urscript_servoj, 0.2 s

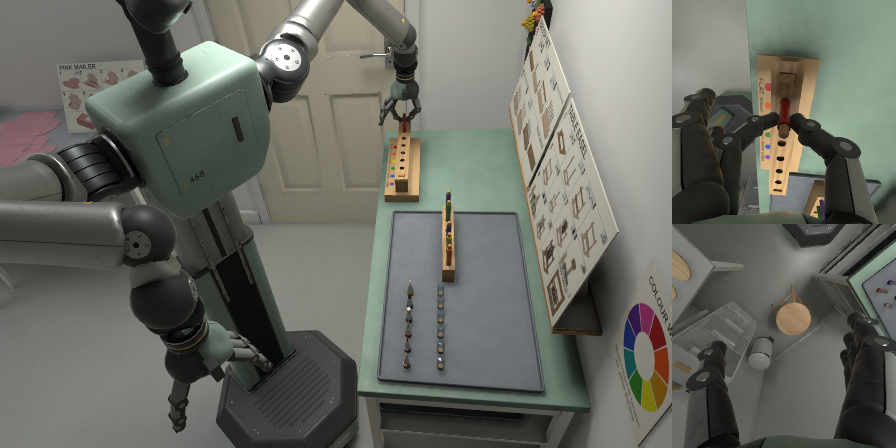R joints 138 44 -131 112 -73 29 61, 488 -273 424, 0 0 -100, 0 100 0, 126, tips 0 -75 145, 23 74 147, 0 74 147, -23 74 147. L joints 51 118 -120 81 -29 26 -80, -26 754 154, -3 -3 -100, 79 61 -4, 9, tips 0 15 144, 23 -78 145, 0 -12 146, -23 -78 145. Torso joints 929. Base. Camera 932 -333 1114, -57 43 -70, 69 71 -12
servoj([2.4116, 0.7601, -2.2856, 1.9580, -1.2815, 0.5038, 1.0564]) # right
rq_move(0) # right
set_thumb([0.000, -0.075, 0.145]) # right
set_index([0.023, 0.074, 0.147]) # right
set_middle([0.000, 0.074, 0.147]) # right
set_ring([-0.023, 0.074, 0.147]) # right
servoj([0.8827, 2.0680, -2.0890, 1.4209, -0.4976, 0.4518, -1.3964]) # left
rq_move(237) # left
set_thumb([0.000, 0.015, 0.144]) # left
set_index([0.023, -0.078, 0.145]) # left
set_middle([0.000, -0.012, 0.146]) # left
set_ring([-0.023, -0.078, 0.145]) # left
set_torso([0.929])
set_base([0.000, 0.000, 0.0000])

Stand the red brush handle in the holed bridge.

servoj([2.4100, 0.7613, -2.2867, 1.9594, -1.2799, 0.5008, 1.0569]) # right
servoj([0.9372, 2.0426, -2.1486, 1.3988, -0.4836, 0.4345, -1.3957]) # left
rq_move(255) # left
set_thumb([0.000, 0.005, 0.141]) # left
set_middle([0.000, 0.003, 0.140]) # left
set_ring([-0.023, -0.077, 0.146]) # left
set_torso([0.930])
set_base([0.000, 0.000, -0.0002])
